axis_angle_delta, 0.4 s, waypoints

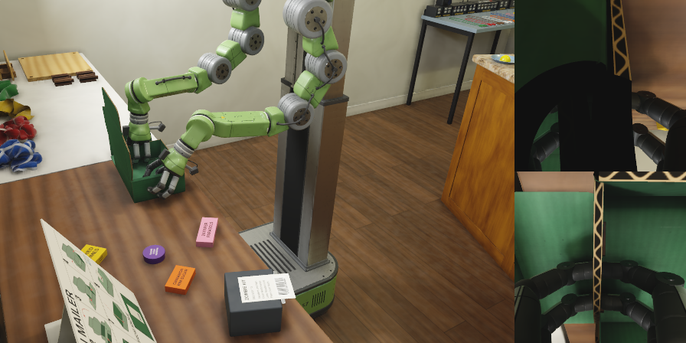R 532 -100 4, 12 0 -99, 2 100 0, 0, tips 19 -8 130, 18 5 130, -18 5 129, -18 -10 129. L 566 140 28, 67 -3 -74, 5 100 0, 28, tips 18 19 131, 18 -25 130, -18 -19 130, -18 18 130. Base. Camera 912 1332 800, -45 -74 -50, -87 50 3

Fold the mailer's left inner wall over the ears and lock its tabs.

right position: -0.1 0.0 -0.3; rotation: -0.22 -0.93 0.30 0.2; thumb: 0.0 1.2 -0.8; index: -0.1 -1.9 -1.4; middle: 0.0 -2.1 -1.8; ring: -0.1 2.3 -1.8
left position: 0.0 0.0 -0.2; rotation: 0.07 -1.00 0.04 0.3; gripper: 2.4; thumb: 0.0 -0.4 0.0; index: 0.0 0.0 0.1; middle: 0.0 -0.1 0.0; ring: 0.0 -0.8 0.0
base: 0.0 0.0 0.0
